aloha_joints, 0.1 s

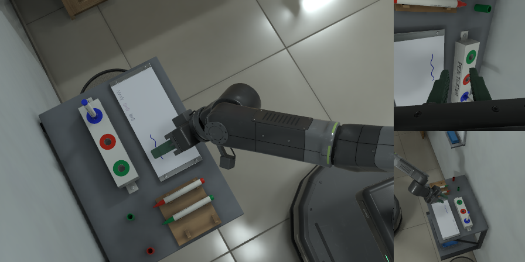R joints 38 37 74 41 38 11, 597 -374 94, 70 -5 -71, 69 26 67, 30. Torso joints 293. Base. Camera 614 -147 1181, -9 -21 -97, -93 37 0
[0.671, 0.644, 1.286, 0.721, 0.655, 0.196, 0.28, 0.293, 0.000, 0.000, 0.000]

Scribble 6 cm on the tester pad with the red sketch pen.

[0.665, 0.613, 1.354, 0.765, 0.665, -0.252, 0.28, 0.293, 0.000, 0.000, 0.000]
